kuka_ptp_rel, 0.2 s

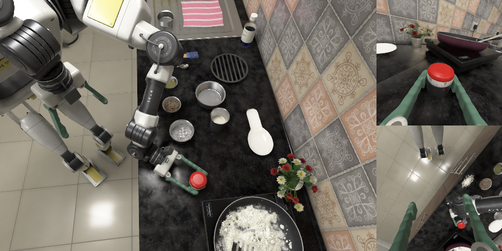R joints 166 -2 -99 97 -73 45 -169, 432 35 1198, 0 0 -100, 0 100 0, 124. L joints 115 13 -122 90 -41 -79 -17, 769 151 923, 95 17 -25, 18 -98 0, 58. Torso joints 423. Camera 848 -36 1761, -27 37 -89, 78 62 2

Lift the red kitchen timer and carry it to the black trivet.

R: PTP_REL {A1 0.03, A2 0.09, A3 0.13, A4 0.21, A5 0.00, A6 -0.04, A7 0.17}
R: GRIP(87.0)
L: PTP_REL {A1 0.08, A2 0.90, A3 1.86, A4 1.10, A5 -1.29, A6 -0.50, A7 -0.61}
L: GRIP(48.5)
